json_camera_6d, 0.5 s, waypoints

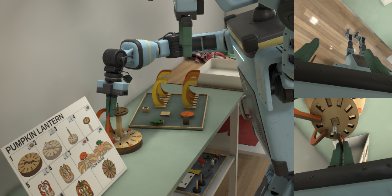R -138 58 1672, -9 99 10, 90 12 -43, 4. L 95 -131 1102, 4 93 36, 0 -36 93, 110. Base. Camera 812, -5 -93 -36
{"right": {"position": [-0.138, 0.058, 1.672], "rotation": [0.435, -0.053, 0.899, 0.896, 0.122, -0.427], "gripper": 0.004}, "left": {"position": [0.095, -0.131, 1.102], "rotation": [-0.999, 0.042, 0.015, -0.002, -0.361, 0.933], "gripper": 0.110}, "base": [0.000, 0.000, 0.000]}

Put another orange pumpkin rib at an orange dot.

{"right": {"position": [-0.137, 0.064, 1.675], "rotation": [0.436, -0.052, 0.899, 0.896, 0.122, -0.427], "gripper": 0.000}, "left": {"position": [0.095, -0.131, 1.102], "rotation": [-0.999, 0.042, 0.015, -0.001, -0.361, 0.933], "gripper": 0.110}, "base": [0.000, 0.000, 0.000]}
